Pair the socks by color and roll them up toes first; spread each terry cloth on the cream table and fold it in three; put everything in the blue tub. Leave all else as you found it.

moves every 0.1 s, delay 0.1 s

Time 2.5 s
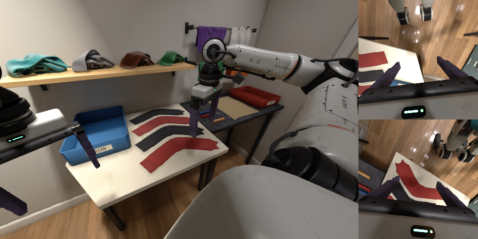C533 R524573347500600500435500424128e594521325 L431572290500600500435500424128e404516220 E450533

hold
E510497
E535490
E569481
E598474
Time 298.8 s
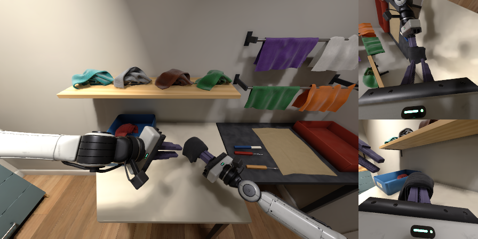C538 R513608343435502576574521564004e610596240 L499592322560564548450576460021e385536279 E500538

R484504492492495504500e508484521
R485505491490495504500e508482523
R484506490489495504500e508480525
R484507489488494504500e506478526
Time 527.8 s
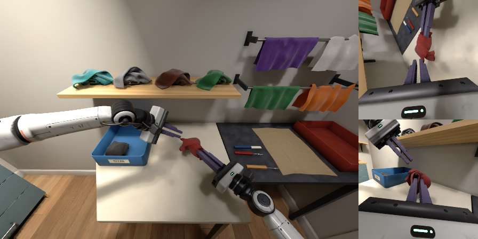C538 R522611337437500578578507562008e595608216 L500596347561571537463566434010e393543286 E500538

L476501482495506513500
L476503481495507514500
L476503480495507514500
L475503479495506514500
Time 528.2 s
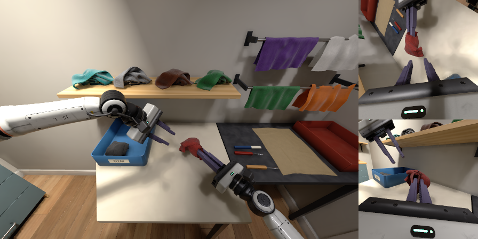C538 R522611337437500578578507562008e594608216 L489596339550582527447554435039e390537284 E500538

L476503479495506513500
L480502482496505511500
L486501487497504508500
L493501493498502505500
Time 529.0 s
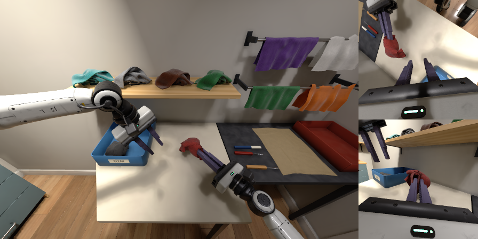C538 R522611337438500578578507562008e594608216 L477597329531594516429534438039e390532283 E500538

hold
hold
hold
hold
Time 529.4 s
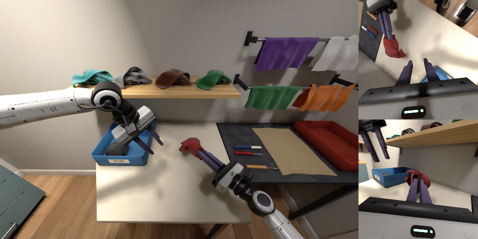C538 R522611337438500578578507562008e595608216 L477597329531594516430534438039e390532283 E500538

hold
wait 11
R498499501502500498500
R497499502504500495500
R497498504507500492500
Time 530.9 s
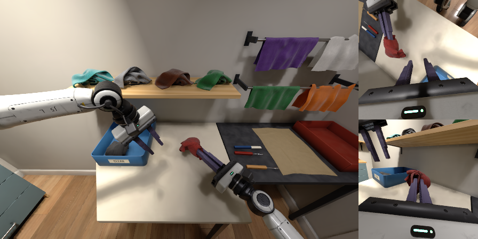C538 R522611338437500578578504562008e594608216 L477597329531594516430534438039e390532283 E500538

R496497505509500489500
R495497506509500488500
R495497505509500488500
R496497505510500488500
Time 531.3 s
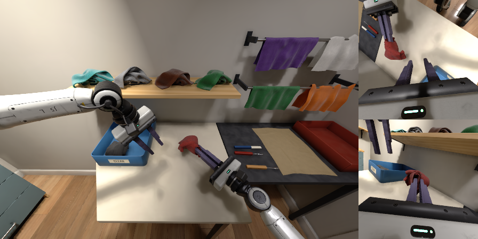C538 R520609340437500578577483562008e594609219 L477597329531594516430534438039e390532283 E500538

R495498505510500488500
R495497506510500489500
R495497505509500489500
R495497505509500488500
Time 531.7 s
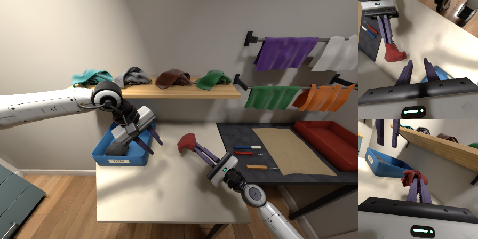C538 R518608342437500578572461558008e593609222 L477597329531594516430534438039e390532283 E500538

R496497505509500488500
R497498504508500491500e498501505
R497499503505499494500e497501503
R498499502503500497500
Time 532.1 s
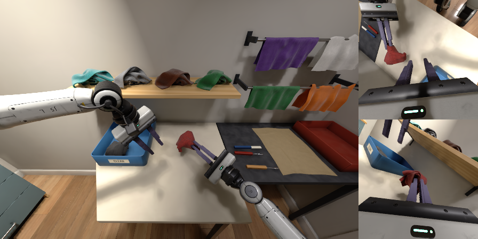C538 R516607344437500578564444552008e594609225 L477597329531594516430534438039e390532283 E500538

hold
R500500499500500500500
hold
hold
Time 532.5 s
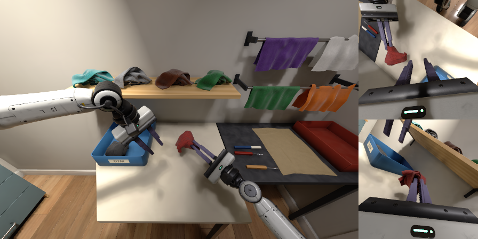C538 R516607344437500578563442551008e593609225 L477597329531594516430534438039e390532283 E500538

R500500500
hold
hold
hold
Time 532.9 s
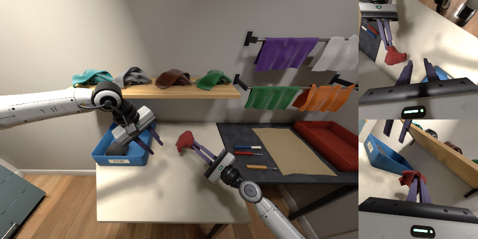C538 R516607344437500578563442551008e593609225 L477597329531594516430534438039e390532283 E500538

hold
hold
hold
hold
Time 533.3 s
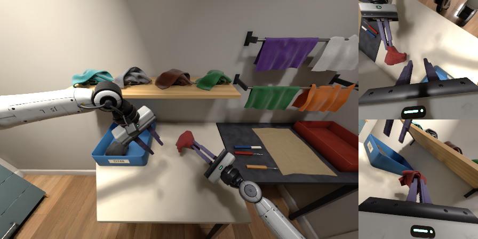C538 R516607344437500578563442551008e593609225 L477597329531594516430534438039e390532283 E500538

hold
hold
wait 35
R500500500506500492500
R500500500513500484500
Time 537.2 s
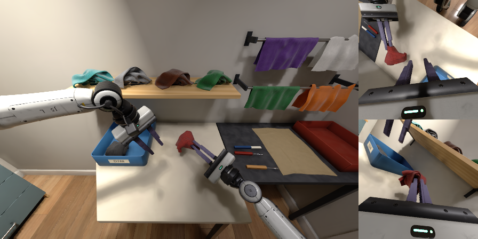C538 R516607344437500578563440550008e593609225 L477597329531594516430534438039e390532283 E500538

R500500500519500477500e498501499
R500500500524500470500e496502498
R500500500527500467500
R500500500527500467500e500500501
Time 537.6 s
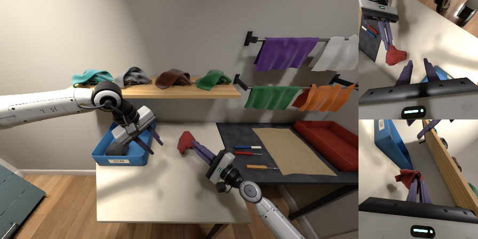C538 R516607344437500578532409526008e593609225 L477597329531594516430534438039e390532283 E500538

R500500500527500467500e496502498
R500500500527500467500
R500500500527500467500
R500500500527500467500e498501499
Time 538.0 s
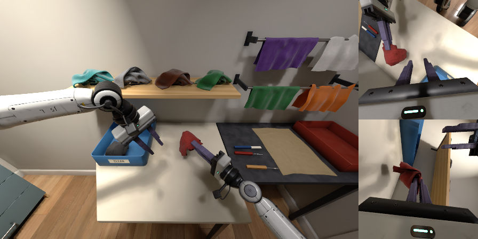C538 R516607345437500578483402486008e593609226 L477597329531594516430534438039e390532283 E500538

R500500500527500467500
R500500500527500466500
R500500500527500466500e498501499
R500500500527500467500e495503497
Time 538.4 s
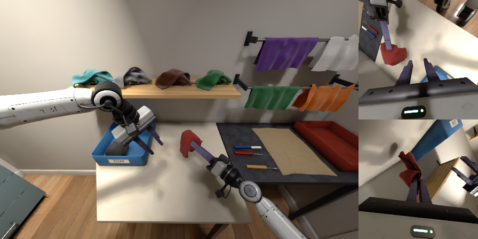C538 R516607345437500578440436452008e594609226 L477597329531594516430534438039e390532283 E500538

R500500500527500467500
R501500500527500467500e505498503
R500500500527500467500e496502498 Le500496499
R500500500527500466500e497501498
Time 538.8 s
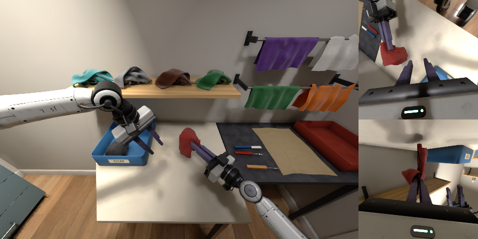C538 R516607344437500578422495437008e594609226 L477597329531594515430534438039e390532283 E500538

R500500500527500466500
R500500500527500467500e513493507
R500500500527500467500e511494507
R500500500528500467500e513492509
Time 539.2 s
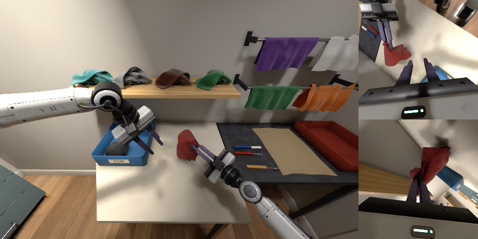C538 R516607344437500578436557448008e596608227 L477597329531594516430534438039e390531283 E500538

R500500500527500467500e523485516
R501501500527500466500
R500499500528500466500e506495505
R499499500527500467500
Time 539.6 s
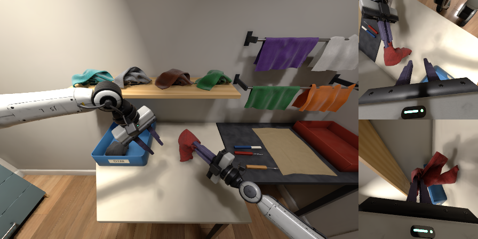C538 R516608344437500578477595481008e604603232 L477597329531594516430534438039e390531283 E500538

R500500500527500467500
R500500500527500467500
R500500500527500467500
R500500500526500467500
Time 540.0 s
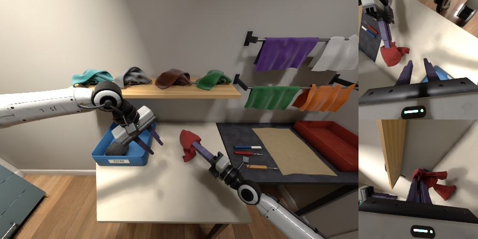C538 R516607345437500578527594522008e603603232 L477597329531594516430534438039e390531283 E500538

R500500500526500467500
R500500500526500469500
R500500500521499475500
R500500500515500482500
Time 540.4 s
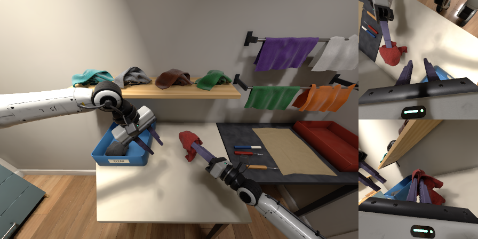C538 R516607345437500578565556552008e603603232 L477597329531594516430534438039e390531283 E500538

R500499500508500490500
hold
hold
hold
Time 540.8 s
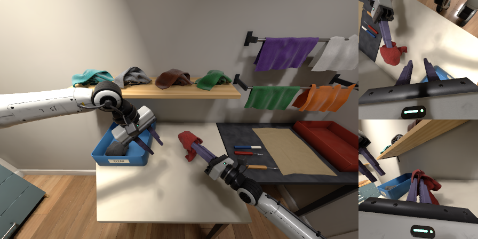C538 R516607345437500578571541557008e604603232 L477597329531594516430534438039e390531283 E500538

hold
hold
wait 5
R500500500506500493500
R500500500513500484500
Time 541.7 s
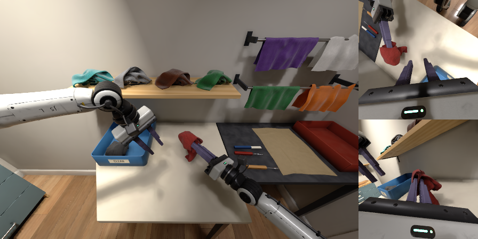C538 R516607345437500578571542557008e604603232 L477597329531594516430534438039e390531283 E500538

R500500500519500476500
R500500500524500471500
R500500500526500469500
R499500499526500468500
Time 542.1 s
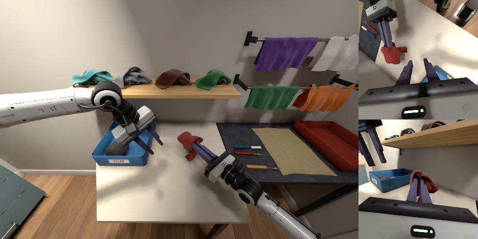C538 R516607345437500578578499563008e603603232 L477597329531594516430534438039e390531283 E500538

R500500500526500468500
R500500500526500468500
R500500500526500467500
R500500500527500467500
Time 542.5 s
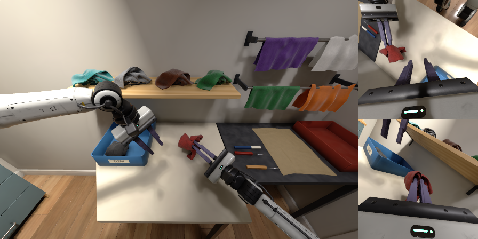C538 R516607345437500578563440550008e603603232 L477597329531594516430534438039e390531283 E500538

R500500500527500468500
R500500500526500468500
R500500500526500467500
R500500500526500467500
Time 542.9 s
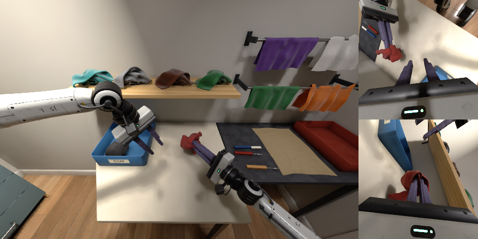C538 R516607345437500578522404518008e603603232 L477597329531594516430534438039e390531283 E500538

R500500500526500468500e505496504
R500499500527499468500e500498501
R500500500527499467500
R500501500527500467500
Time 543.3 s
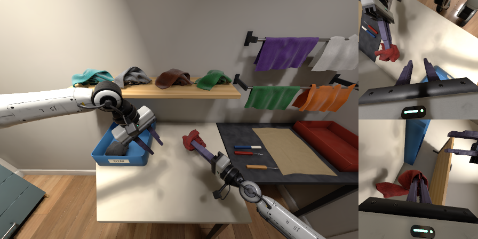C538 R516607345437500578474406478008e604602233 L477597329531594516430534438039e390531283 E500538

R500500500527500467500
R500500500526500468500
R500499500526500468500
R500500500525500469500
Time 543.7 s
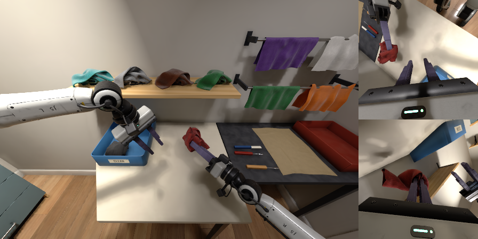C538 R516607344437500578435445447008e604602233 L477597329531594516430534438039e390531283 E500538

R500500500521500474500
R500500500515500482500
R500500500508500491500
R500500500503500497500
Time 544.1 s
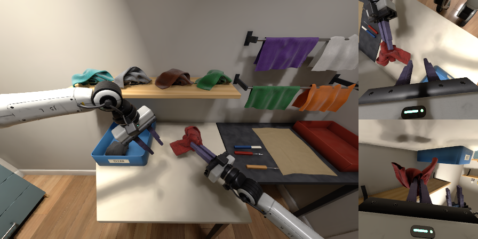C538 R516607344437500578423492437008e604603232 L477597329531594516430534438039e390531283 E500538

hold
hold
hold
hold
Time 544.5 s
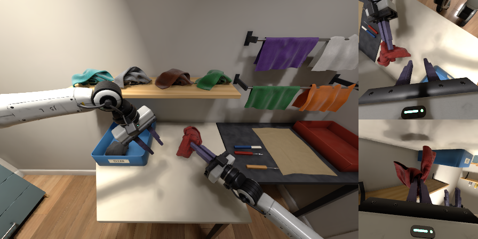C538 R516607344437500578423496437008e604603232 L477597329531594516430534438039e390531283 E500538

hold
hold
hold
hold
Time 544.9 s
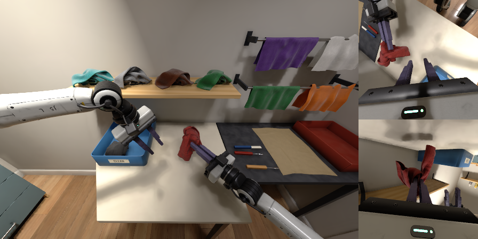C538 R516607344437500578422496437008e604603232 L477597329531594516430534438039e390531283 E500538

hold
hold
hold
hold
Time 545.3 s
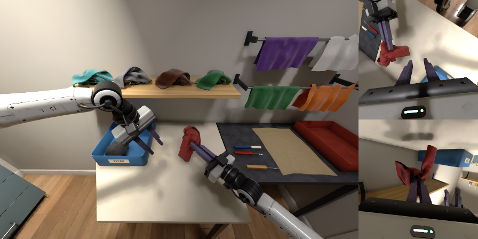C538 R516607344437500578423496437008e604603232 L477597329531594516430534438039e390531283 E500538

hold
hold
hold
hold
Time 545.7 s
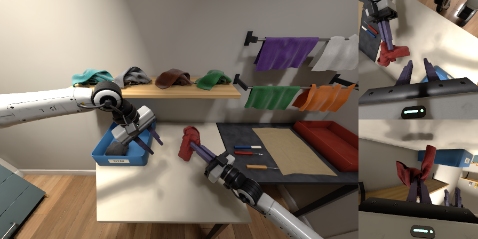C538 R516607344437500578423496437008e604603232 L477597329531594516430534438039e390531283 E500538

hold
hold
hold
hold
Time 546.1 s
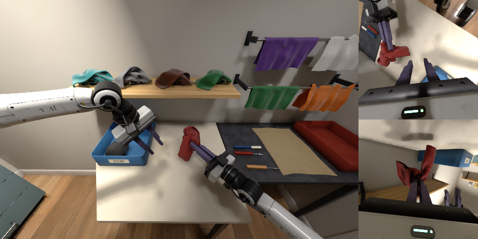C538 R516607344437500578423496437008e604603232 L477597329531594516430534438039e390531283 E500538

hold
hold
hold
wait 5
R500499500498501502500
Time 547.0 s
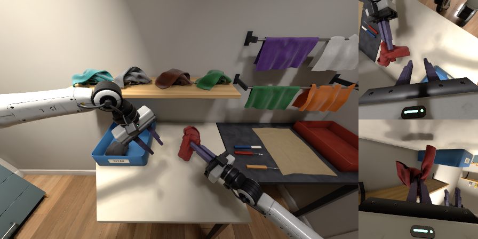C538 R516607344437500578423496437008e604603232 L477597329531594516430534438039e390531283 E500538

R501499500495501505500
R500498500492500508500
R500497500489500511500
R500495500488501512500
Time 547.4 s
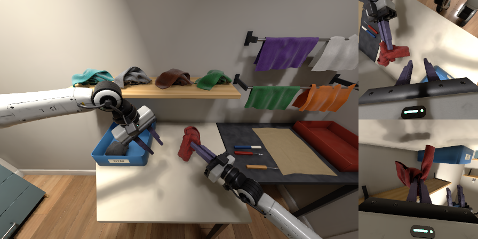C538 R516607345437501578423485438008e603603232 L477597329531594516430534438039e390531283 E500538

R500495500489501512500
R500496500489501511500
R501495500489501511500
R500494500489501512500
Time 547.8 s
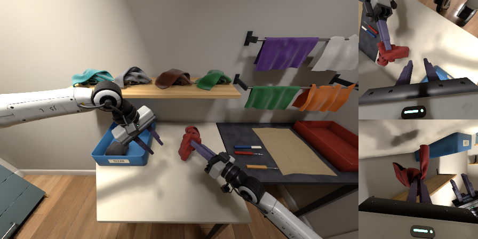C538 R516605345438504578427461444008e601604231 L477597329531594516430534438039e390531283 E500538

R500495500488501512500
R500495500488501512500
R500494500489501512500
R500494500489501512500
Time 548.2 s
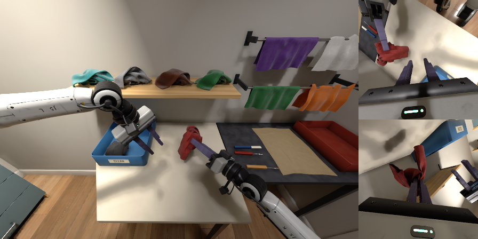C538 R516602345438506578435439454008e598606229 L477597329531594516430534438039e390531283 E500538

R500494500489501512500
R500494500489501512500
R500493500488501512500
R500493500488501512500
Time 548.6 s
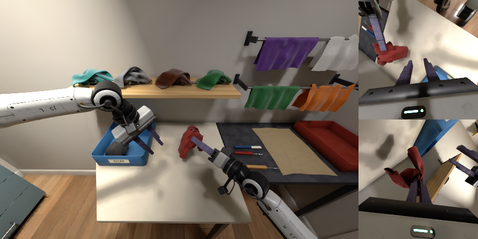C538 R516600345438508578448421467008e594608228 L477597329531594516430534438039e390531283 E500538

R499493500489501512500
R499493500488502510500
R500493500486504508500
R501494500486505507500
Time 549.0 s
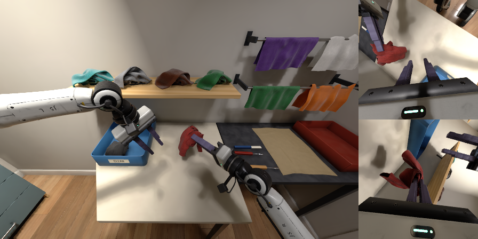C538 R516597344438512577462409484008e588611227 L477597329531594516430534438039e390531283 E500538

R501494500486505506500
R501493500486505506500
R501492500486505507500
R501492499485505507500
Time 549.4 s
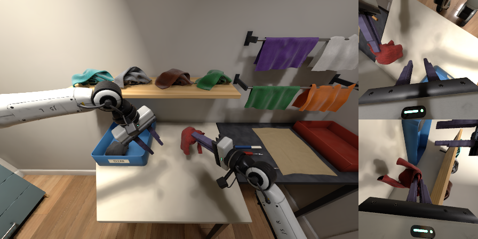C538 R516594344442523578471404507008e576615229 L477597329531594516430534438039e390531283 E500538

R500491499485505506500
R500491499486505506500
R500491498486505507500
R500492498486505507500
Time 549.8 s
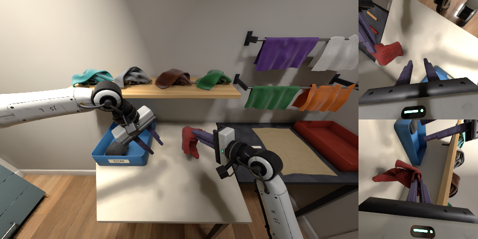C538 R517590344445534576483406530008e569615237 L477597329531594516430534438039e390531283 E500538

R500491498486505507500e484495523
R500491498485505506500e483493525
R500491498485505506500
R500491498486505507500
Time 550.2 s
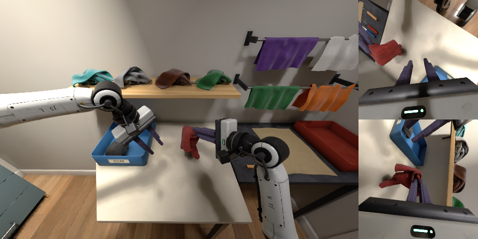C538 R517586343447545572495414551008e562613247 L477597329531594516430534438039e390531283 E500538

R500491498486505507500e496490526
R499491498485504506500e504488528
R499491498485505506500e508486527
R501491499487508504500e508486525
